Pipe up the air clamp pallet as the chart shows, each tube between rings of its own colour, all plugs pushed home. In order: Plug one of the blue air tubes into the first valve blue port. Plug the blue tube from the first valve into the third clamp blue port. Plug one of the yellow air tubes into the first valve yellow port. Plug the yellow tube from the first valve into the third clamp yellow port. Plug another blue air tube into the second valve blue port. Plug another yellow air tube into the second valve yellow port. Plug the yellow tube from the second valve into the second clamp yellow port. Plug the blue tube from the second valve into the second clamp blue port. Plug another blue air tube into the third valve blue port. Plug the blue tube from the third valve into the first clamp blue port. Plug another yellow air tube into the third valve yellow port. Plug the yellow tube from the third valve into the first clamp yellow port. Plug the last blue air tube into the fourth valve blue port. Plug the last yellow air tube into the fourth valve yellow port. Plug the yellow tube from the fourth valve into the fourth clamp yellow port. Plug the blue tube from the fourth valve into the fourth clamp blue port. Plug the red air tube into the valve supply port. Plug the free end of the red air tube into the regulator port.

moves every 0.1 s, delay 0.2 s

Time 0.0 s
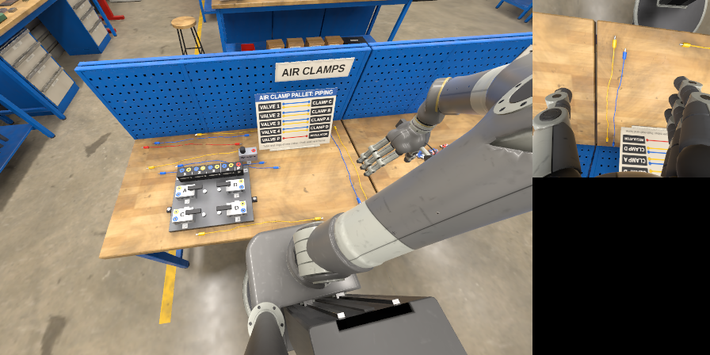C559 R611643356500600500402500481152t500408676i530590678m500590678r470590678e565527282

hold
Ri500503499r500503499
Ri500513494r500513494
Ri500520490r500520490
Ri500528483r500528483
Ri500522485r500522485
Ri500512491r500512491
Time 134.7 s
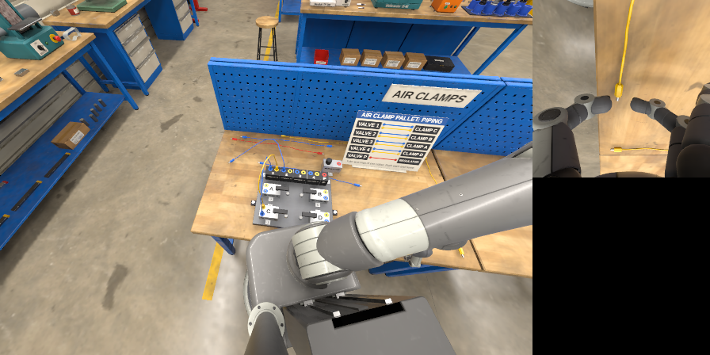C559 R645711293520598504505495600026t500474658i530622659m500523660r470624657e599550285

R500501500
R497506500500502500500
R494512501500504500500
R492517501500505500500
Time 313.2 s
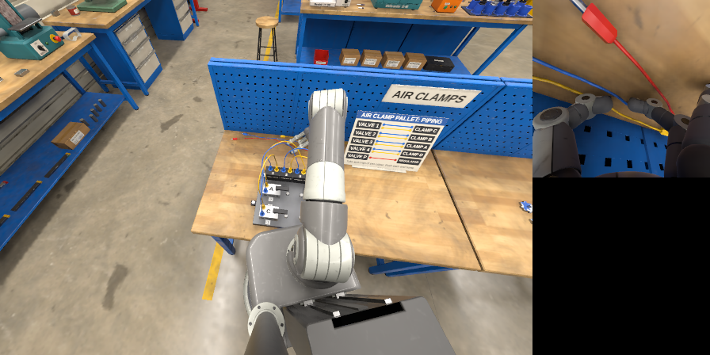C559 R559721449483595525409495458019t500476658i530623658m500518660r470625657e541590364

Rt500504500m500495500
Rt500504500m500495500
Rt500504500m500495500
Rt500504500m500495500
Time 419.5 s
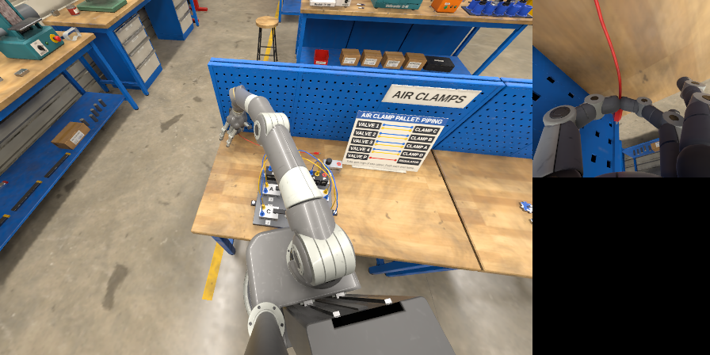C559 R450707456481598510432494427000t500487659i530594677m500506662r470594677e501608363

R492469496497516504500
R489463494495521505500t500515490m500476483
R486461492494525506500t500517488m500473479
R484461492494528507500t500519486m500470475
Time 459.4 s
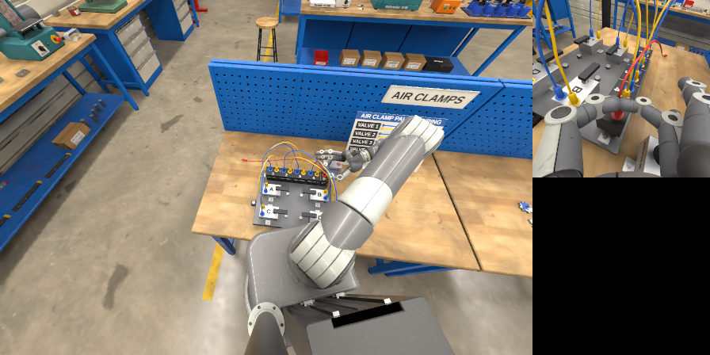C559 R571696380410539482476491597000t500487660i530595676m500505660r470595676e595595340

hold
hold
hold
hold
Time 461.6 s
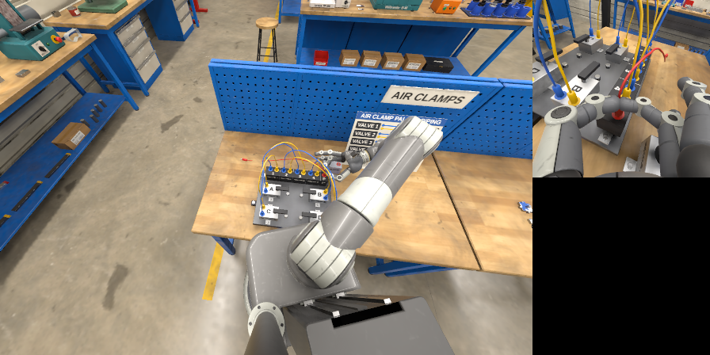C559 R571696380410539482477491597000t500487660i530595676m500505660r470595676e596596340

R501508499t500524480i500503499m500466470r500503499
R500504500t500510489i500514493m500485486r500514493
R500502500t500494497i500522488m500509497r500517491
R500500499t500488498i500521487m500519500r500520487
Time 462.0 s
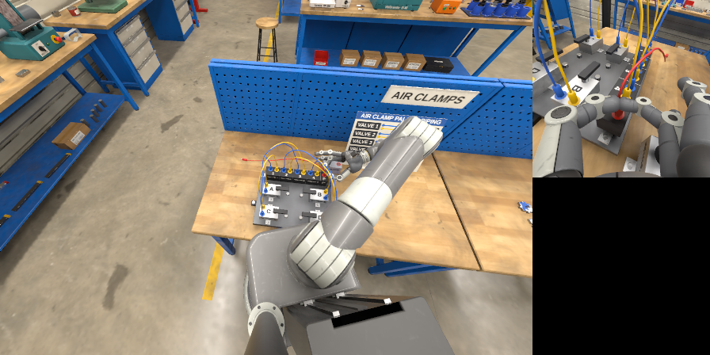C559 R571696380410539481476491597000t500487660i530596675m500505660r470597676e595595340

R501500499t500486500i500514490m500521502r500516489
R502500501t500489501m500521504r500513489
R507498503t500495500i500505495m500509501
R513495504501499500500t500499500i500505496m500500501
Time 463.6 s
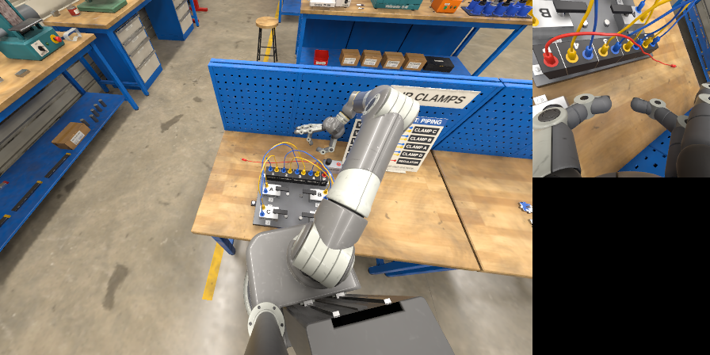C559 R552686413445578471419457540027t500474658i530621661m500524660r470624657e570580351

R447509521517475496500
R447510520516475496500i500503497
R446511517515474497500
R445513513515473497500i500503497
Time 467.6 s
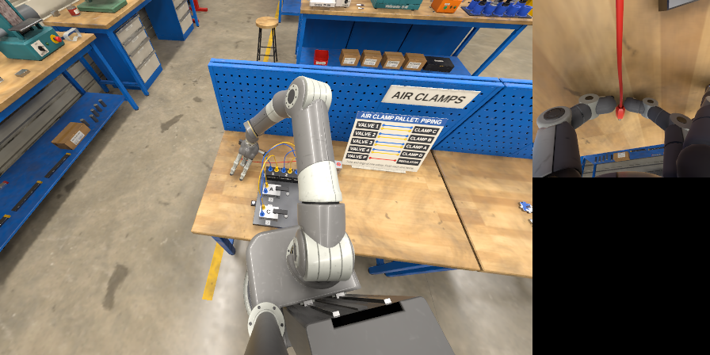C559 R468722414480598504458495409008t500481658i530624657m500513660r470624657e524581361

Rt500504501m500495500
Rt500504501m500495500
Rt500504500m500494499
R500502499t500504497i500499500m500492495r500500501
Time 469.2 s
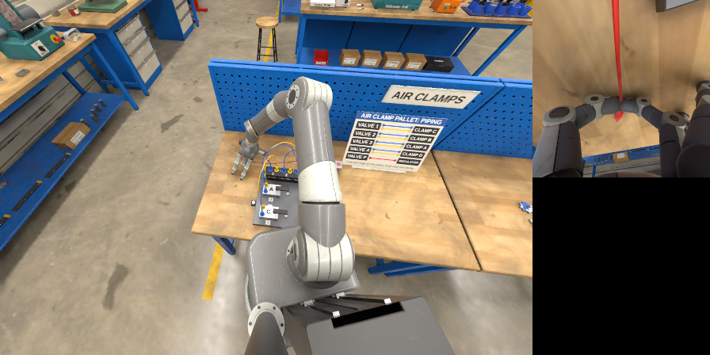C559 R468722414479598503458493410000t500487657i530616664m500505659r470605671e525581361

R500501500t500503499i500496503m500494497r500506496
R500496500t500502499i500498501m500495497r500507495
R500489500t500503498i500499500m500493496r500506496
R499480500t500503499i500502499m500494497r500505497
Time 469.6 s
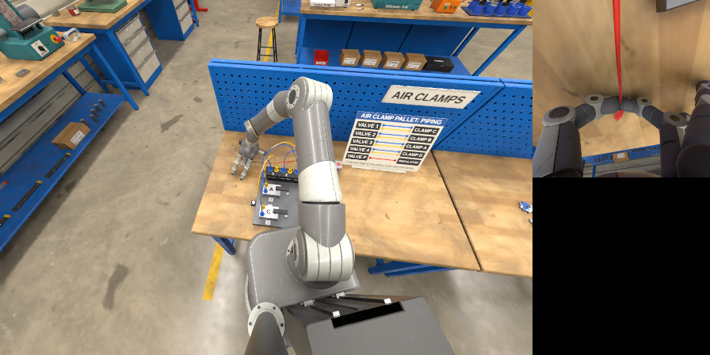C559 R468722414479598503458494409000t500486658i530614665m500506661r470611667e525581361

R499475500i500503498r500503498
R500478500
R500484500
R500491500
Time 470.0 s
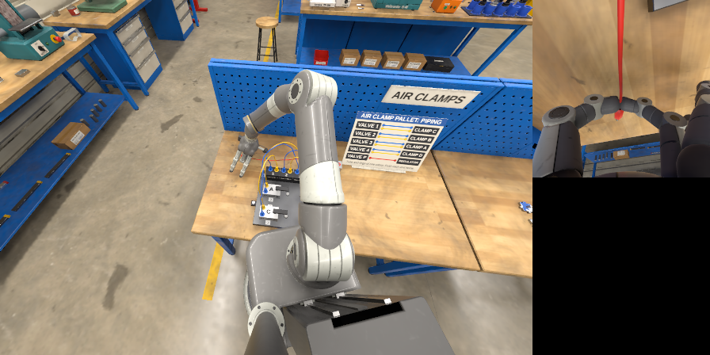C559 R468712414480598504458495409000t500486658i530616664m500506661r470616664e526574358

Ri500499500r500499500
hold
hold
R507500505498503500500
R515499510495507500500
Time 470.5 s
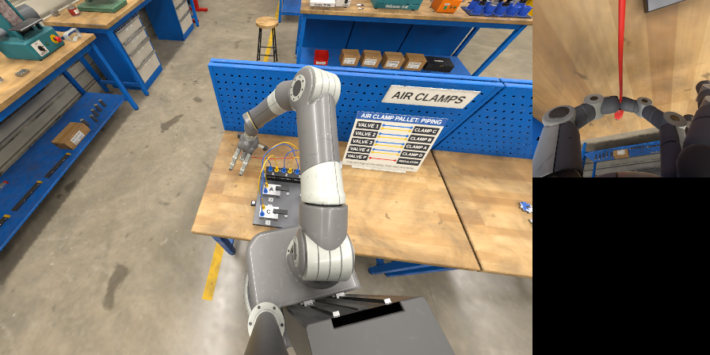C559 R468710414480598504458495409000t500486658i530615664m500506661r470615664e526572357

R526499516492513500500
R535499520489518500500
R544498524487522502500
R551497524486525503500
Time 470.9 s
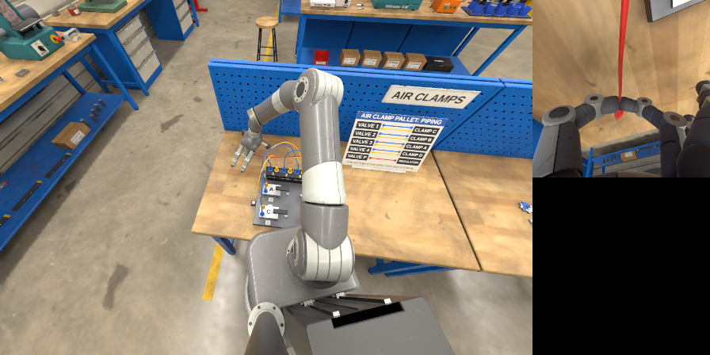C559 R476710419480598498445487417000t500486658i530615664m500506661r470615664e532577359

R556495521486527503500i500501500r500501500
R557492515486527503500
R557490508487528503500i500501500
R557488503489529503500r500501500
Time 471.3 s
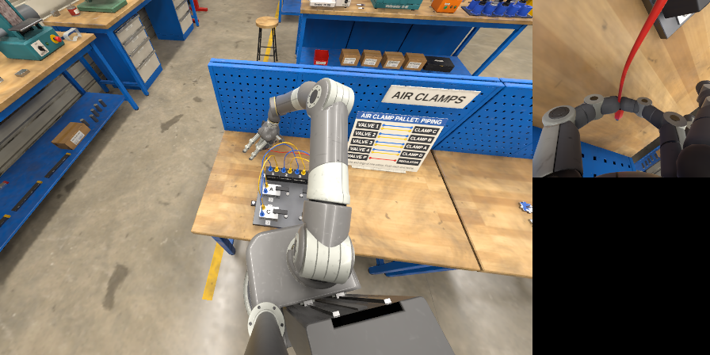C559 R499708428473595486419469449000t500486658i530616663m500506661r470616664e544585361

R557487497490529503500i500501499r500501499
R556486492490529503500
R554487487492529503500r500501499
R551487484493529502500r500501499
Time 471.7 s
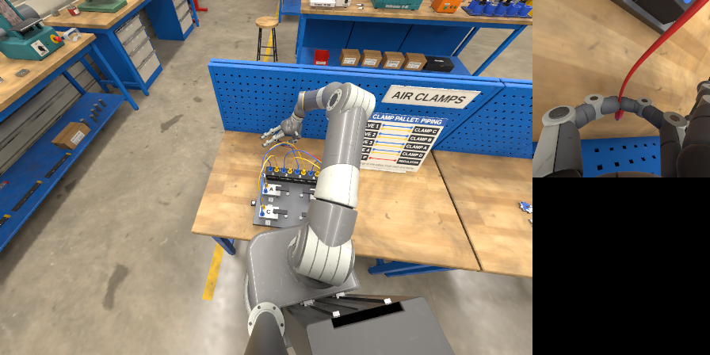C559 R524702429461591485408460495000t500486658i530617663m500506661r470617663e559583357

R549486480494530502500
R547486478495530502500
R546486476495530503500e523474471
R544486476496530505500e521476470
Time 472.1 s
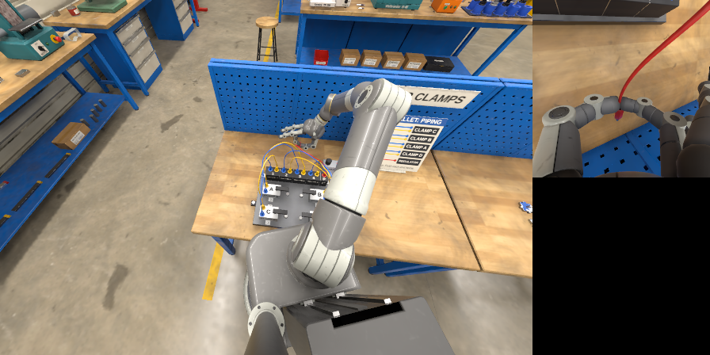C559 R547696421453588496419459541000t500486658i530618663m500506661r470618663e573572346

R543486475497529507500
R542485475497529508500
R540486475497529510500
R538487476498528511500
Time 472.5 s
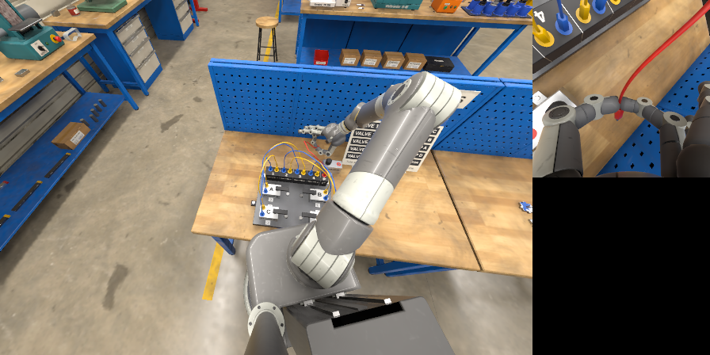C559 R566690411448584514450457575000t500486658i530618663m500506661r470618663e583562331

R535489476499528512500
R532491477500528514500
R527494478501526515500t500504498m500493496
R523497480501526516500i500499501r500499501
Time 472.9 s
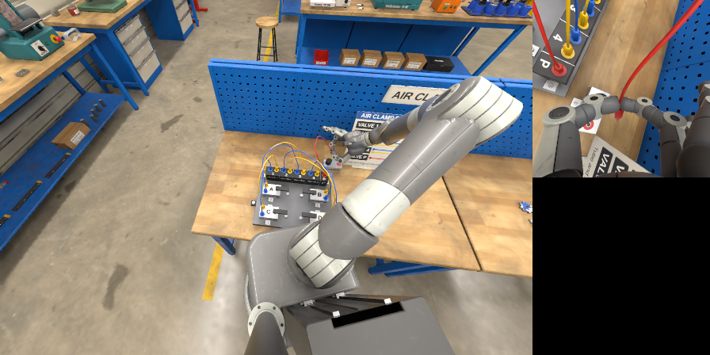C559 R583684401445575536495454589000t500486658i530618663m500506661r470618662e593558315

R519501484502526517500m500492495
R515504488502525518500t500505497i500498502m500491494r500498502
R511506493502524519500m500490494
R507508499503524519500t500506497i500498501r500498501
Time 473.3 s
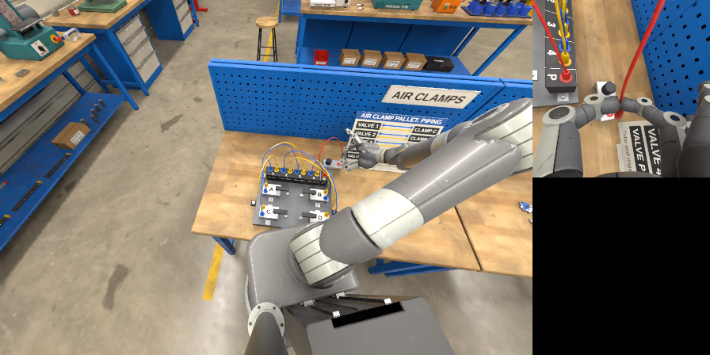C559 R593683394448561560542457580000t500486658i530617663m500506661r470617663e603561302

R504512507503524519500m500489493
R501515513502523519500t500507496i500499501m500488493r500499501
R497514516502520517500i500499501m500487492r500499501
R496510516502517514500t500508496
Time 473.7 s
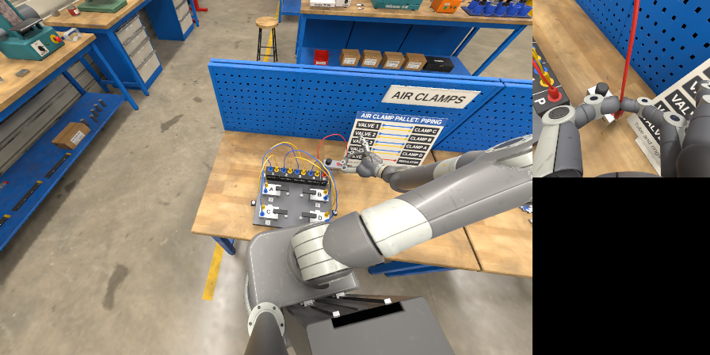C559 R596687395458544579578473557000t500486658i530615665m500506660r470615665e612572295

R496507513501513510500t500508495i500498501m500486491
R497505510500509507500t500509495m500485491r500498501
R498502506500504504500i500499501m500485490
Rt500510495i500499501m500484490r500498501
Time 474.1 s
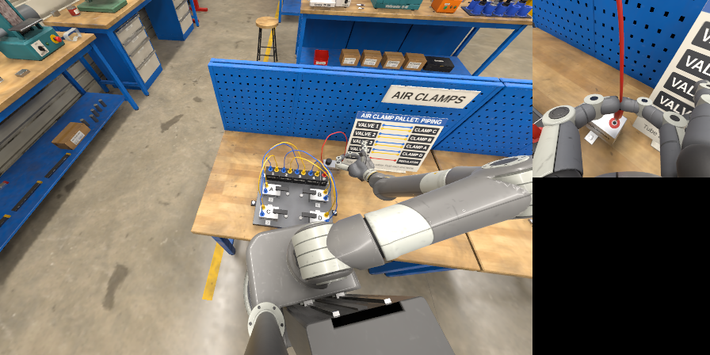C559 R595691402469536588593490536000t500487658i530613666m500506660r470614666e616580294

Rt500510494i500496503m500483489r500497502
Ri500495503r500493504
R500500500t500511494i500494504m500482489r500492505
R500500500500501500500i500493504m500481488r500492505
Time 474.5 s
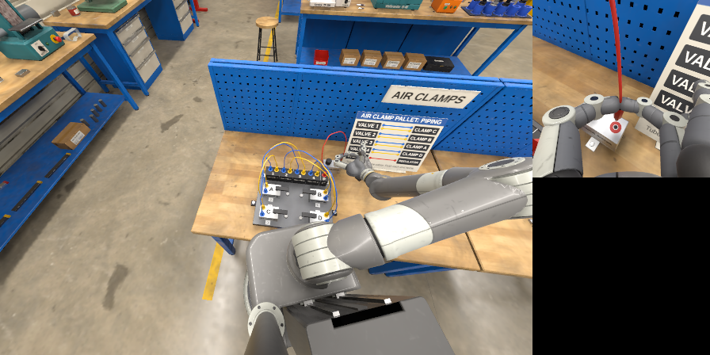C559 R595691403470535589594492534000t500487658i530611668m500506660r470611668e616580295

Rt500512493i500493504m500481487r500492504
Ri500494503m500480487r500493504
R500501498501500499500i500494503r500494503
R500504496501500497500i500494503r500496502
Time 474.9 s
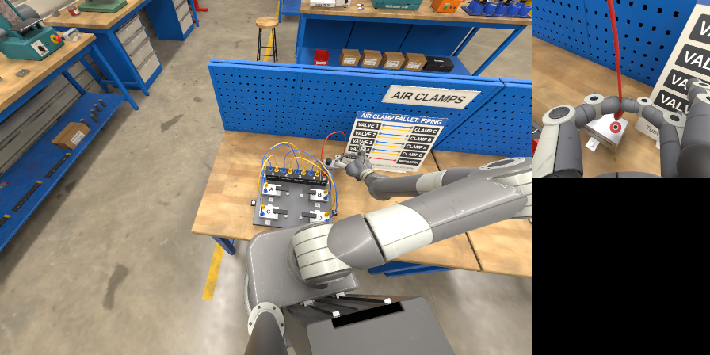C559 R595691403471535589594492534000t500487658i530603672m500506660r470600673e616580294

R500506494501500497500i500494503r500497501
R500507494501500497500
R500507497
R500507500
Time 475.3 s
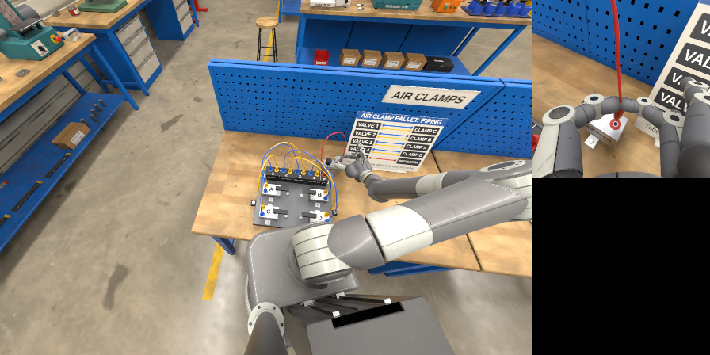C559 R595693401472535590594488533000t500487658i530596676m500506660r470595676e618582293

R500506503
R499506503
R499505502
R500504501
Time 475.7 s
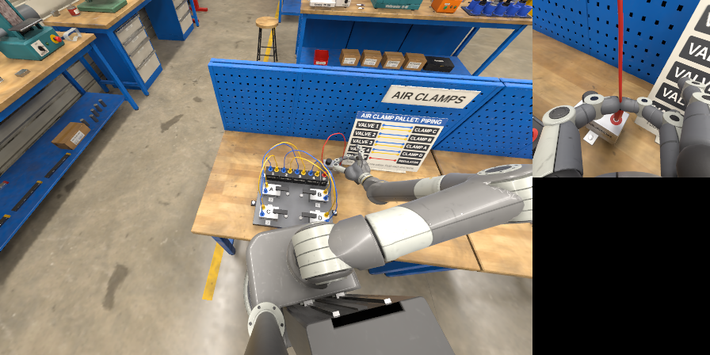C559 R595696401473534590593487533000t500487658i530595676m500506660r470595676e618585294

R501504500
R500505499
Rt500514491m500477483
Rt500517489m500473480
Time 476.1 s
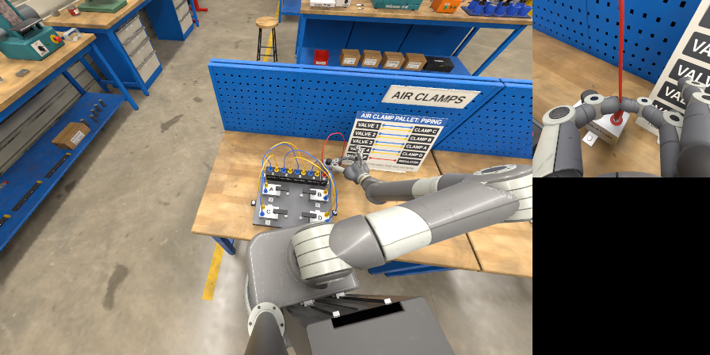C559 R595698402473534590593487533000t500487657i530595676m500506660r470595676e619586295

Rt500518488m500471478
Ri500501499m500471478r500501500
Rt500518488i500502499m500471477r500503499
R501504499i500504498m500470477r500504498
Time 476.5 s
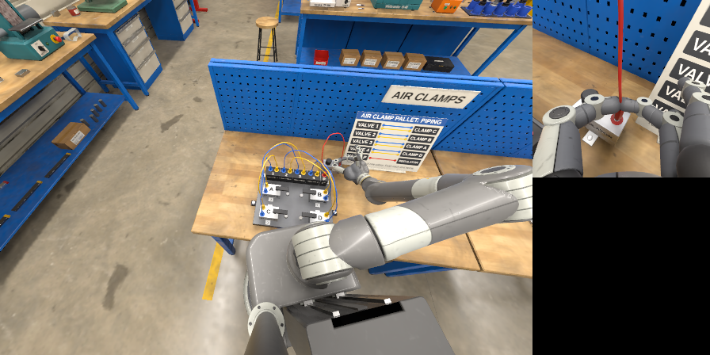C559 R595698402473534590593487533000t500488657i530595676m500506660r470595676e619586295

R501504499499500502500t500519487m500470476
R501505499498500503500m500469475
R500504500497501503500t500518488i500502499m500471477
R500504500497501503500t500517489m500471478r500502499
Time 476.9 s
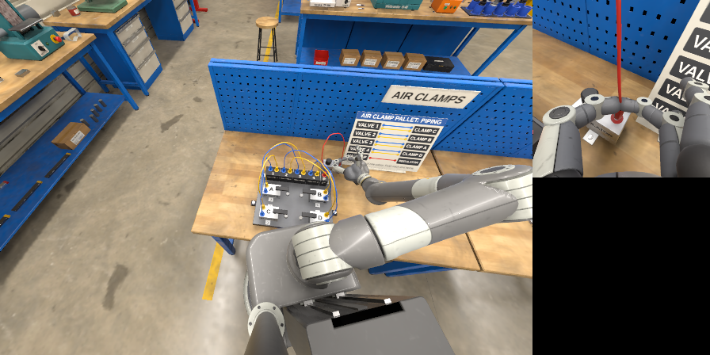C559 R595699402472535589594490533000t500488657i530598675m500506659r470599674e619586295

R500504500498500502500i500502499m500472479
R500504499498500502500t500515491i500503499m500475482r500503499
Rt500513492i500504498m500477484r500503498
Rm500478485r500503498
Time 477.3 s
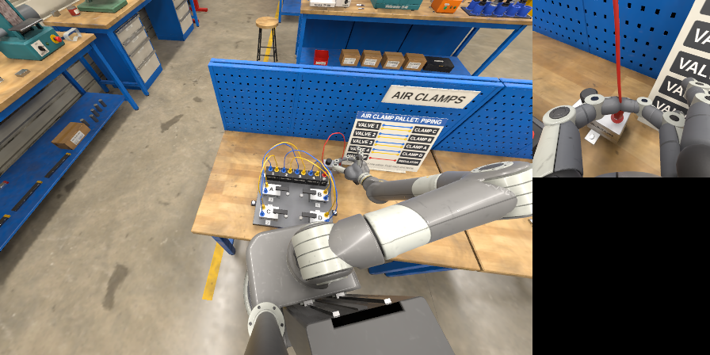C559 R595699402472537588594494533000t500488657i530601674m500506659r470601673e618585296

Rt500511494i500503498m500481488r500504498
Rt500509496i500504497m500484491r500505497
Rt500507496i500506497m500486492r500505497
Rt500508496i500506497r500505497
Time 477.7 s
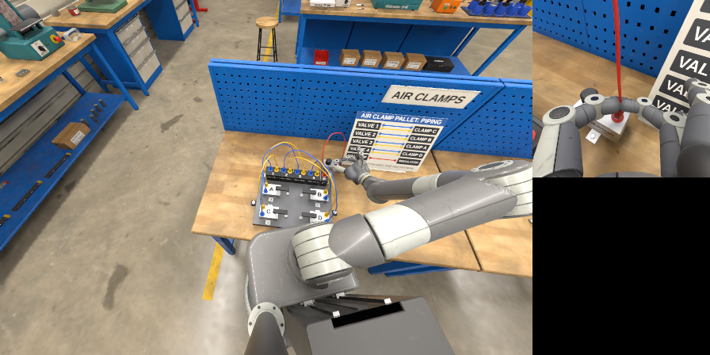C559 R595699402472537588594494533000t500487657i530605671m500506660r470606671e618585297

Ri500504498m500485490
Rt500509495i500502498m500484490
Rt500510495i500502498m500483490
Rt500510494i500501499m500482489
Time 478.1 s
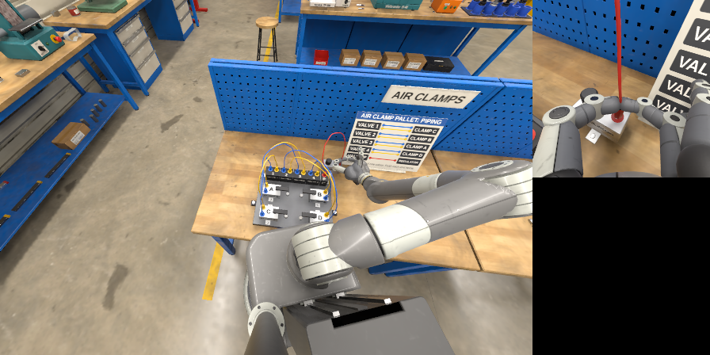C559 R595699402472537588594494533000t500487657i530610668m500506660r470610668e618585297

Ri500499500
Rt500511494i500498501m500481488r500499500
Rt500511493m500481487r500499501
Rt500512493i500499501m500480487
Rr500499501
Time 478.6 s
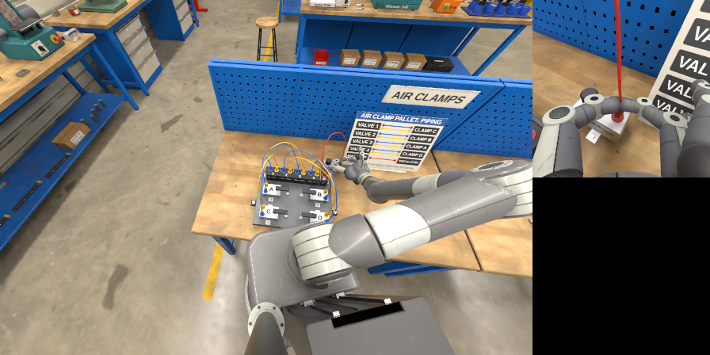C559 R595699402472537588594494533000t500487657i530610668m500506660r470610668e618585297

Rt500510495m500483490
Rt500507496i500501500m500486492r500500499
Rt500505498i500502499m500490495r500502498
Rt500503499i500503498m500494497r500505497
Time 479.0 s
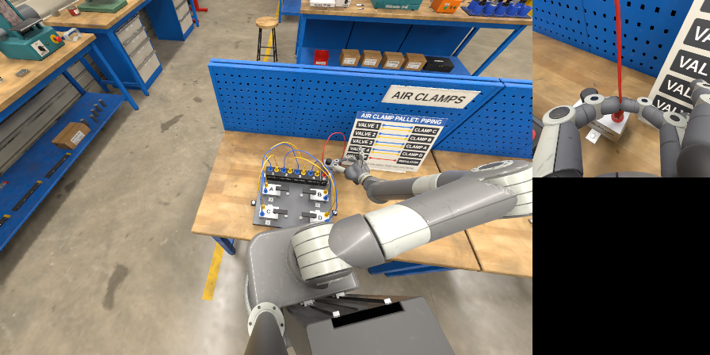C559 R595699402472537588594494533000t500487657i530610668m500506660r470609669e618585296

Ri500504497m500493497r500506497
Rt500504498i500504497m500492496r500504497
hold
Rt500505497m500491495r500501499
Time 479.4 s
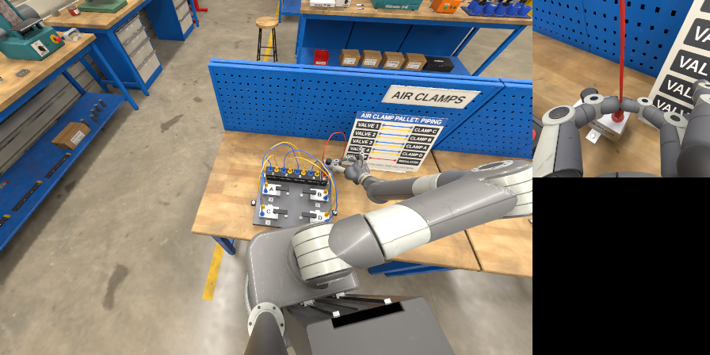C559 R595699402472537588594494533000t500486658i530614666m500507660r470615665e618585296

Rt500506497m500490495r500501499
Rm500489494
Rr500499501
Rt500507496i500499500m500488493
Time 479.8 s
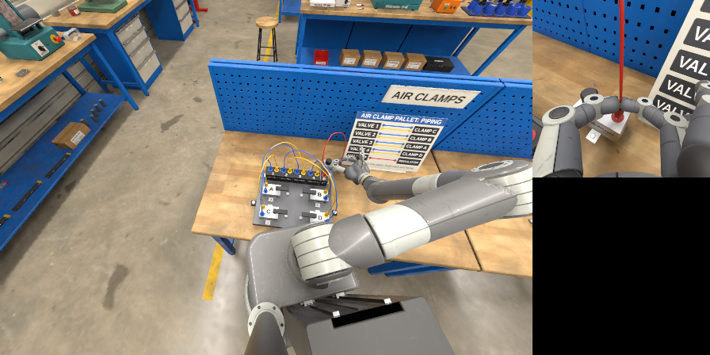C559 R595699402472537588594494533000t500487658i530614665m500507660r470615665e618585296

Ri500499501m500487493r500499501
Rt500508496i500499501m500486492r500498501
Ri500499501r500498501
Rt500509495i500498501m500485491
Rr500499501
Ri500499501m500484490
Rt500510495i500499501m500483490r500499501
Rt500510494m500482489r500498501
Rt500511494i500498501r500498501
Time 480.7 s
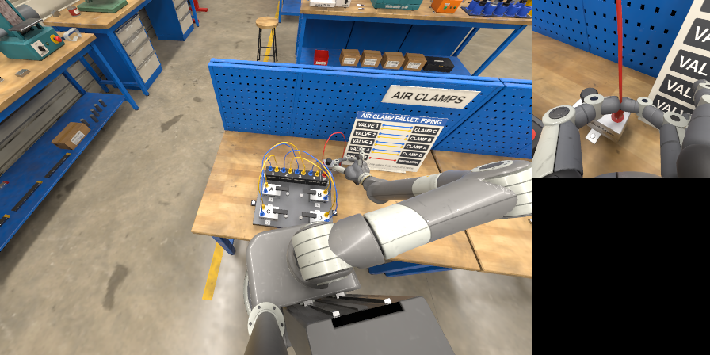C559 R595699402472537588594494533000t500487657i530612667m500506660r470612667e618585296

R498505499m500481488
R498506499i500498501r500499501
R498509498t500512493m500480487r500499501
R498512499m500479487
R498514499i500499501m500478487r500498501
R499515499t500513493i500498501m500478486
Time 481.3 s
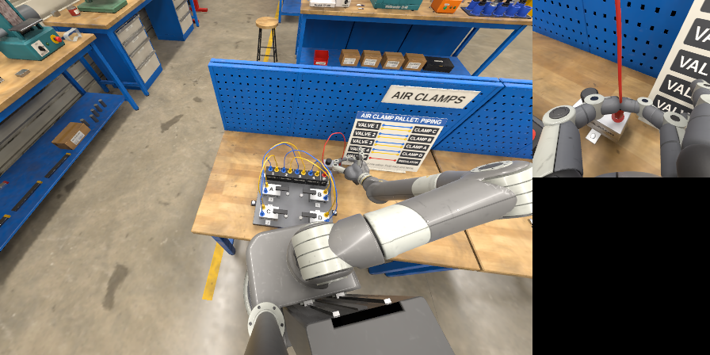C559 R595699402472537589594494533000t500487657i530609668m500507659r470610668e618586297

R500513498t500512493m500479487
hold
Rt500513493m500478486
Rm500477486r500499501
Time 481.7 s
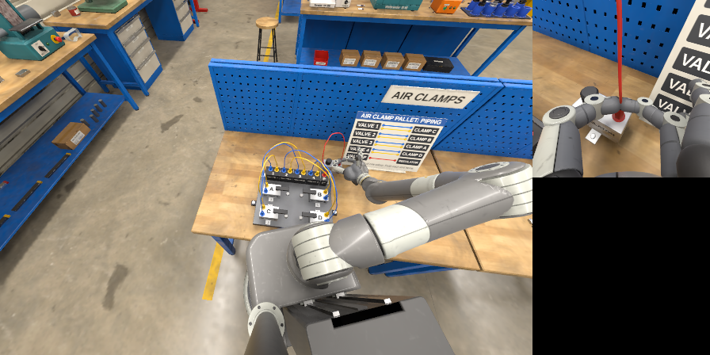C559 R595701402472537589594494533000t500487657i530607669m500507659r470608669e618587298

Rt500513492m500477485
R500509498t500509494i500503498m500483489r500502499
R500505498t500498499i500510493m500500497r500510493
R500502498t500489502i500513491m500514501r500515489
R500500498t500487502i500512492m500517501r500514489
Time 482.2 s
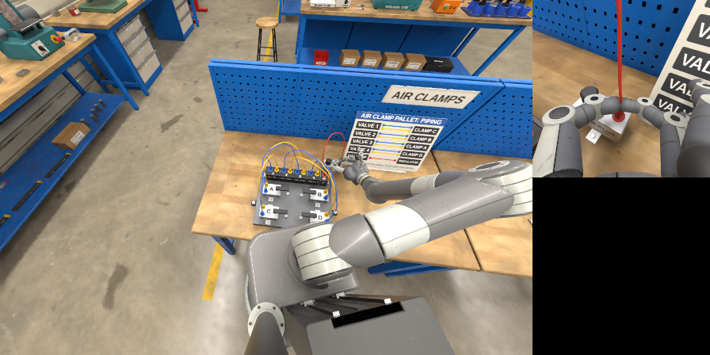C559 R595700402472538588594494533000t500487657i530610667m500507659r470610668e618586297

R500498499t500487503i500508493m500517501r500509493
Rt500494500i500505496m500508500
R501498495m500502500
R504498489
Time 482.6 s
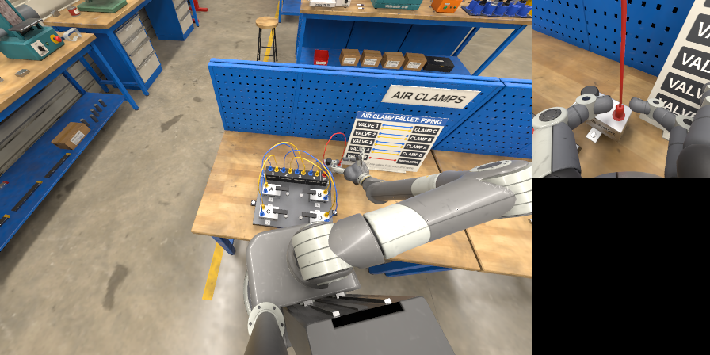C559 R595700401472538588594495533028t500474659i530623658m500525660r470625657e618585297

R508496479500499500500
R511492471499497499500
R516479472498490498500e487468498
R519465477496483497500e475456516
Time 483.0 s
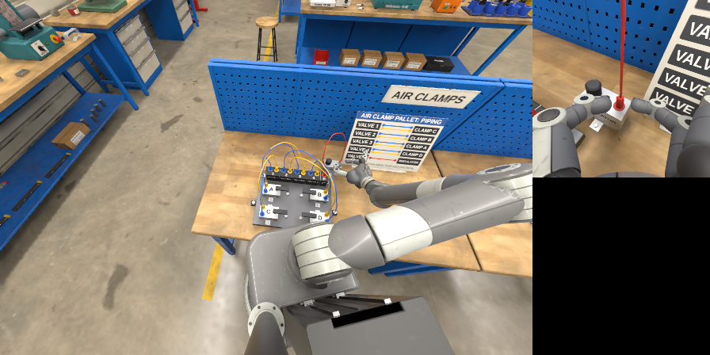C559 R598698392470538587594494534027t500474658i530625657m500524660r470625657e617581291

R520456483494479497500e471456517
R519451486493478498500e475466512
R518449488494477499500e480476509
R516447491494475499500
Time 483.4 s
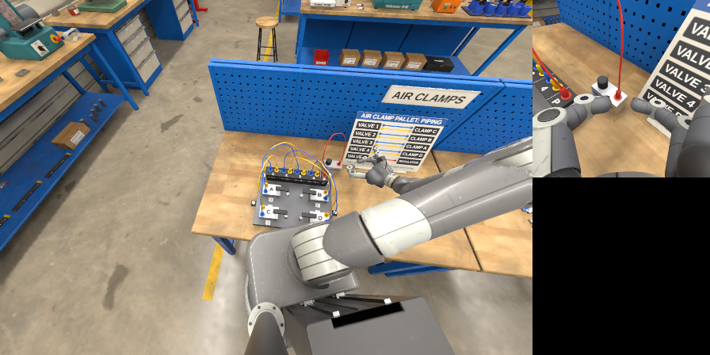C559 R606680383449546573580494559027t500474658i530625657m500524660r470625657e606563296

R512451494494476499500
R508457497495479499500
R504468499497483499500
R501478500499488500500
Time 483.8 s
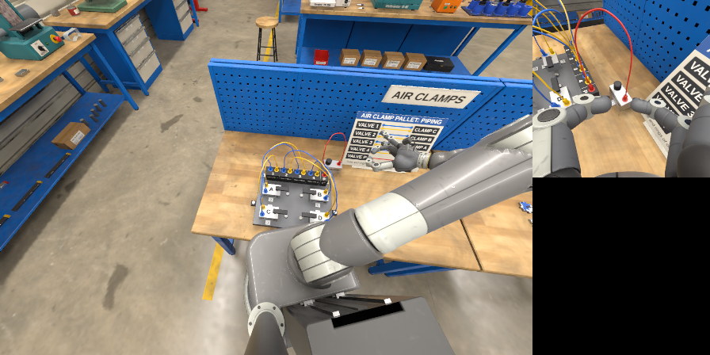C559 R611659379430553548556499583027t500474658i530625657m500524660r470625657e601558300

R500487501499493501500
hold
hold
hold
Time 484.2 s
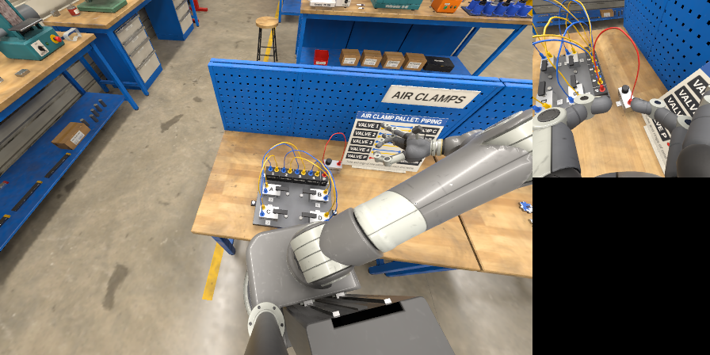C559 R612653379425554539546500589027t500474658i530625657m500524660r470625657e601558301

hold
hold
hold
hold
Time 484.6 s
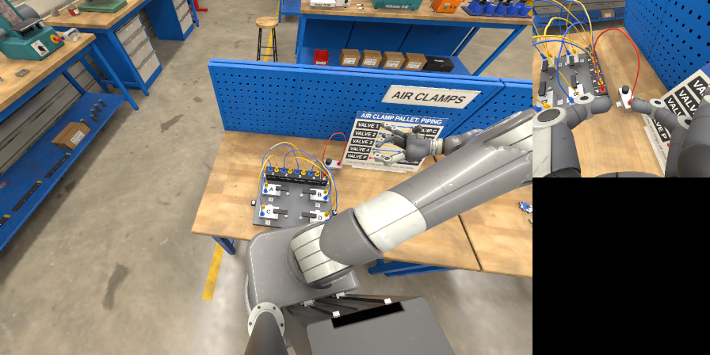C559 R612653379425554539546500589027t500474658i530625657m500524660r470625657e601559301

hold
hold
hold
hold
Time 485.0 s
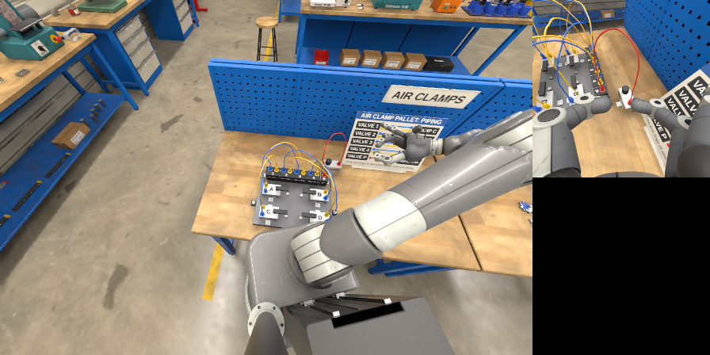C559 R612653379425553539546500589027t500474658i530625657m500524660r470625657e601559301

done
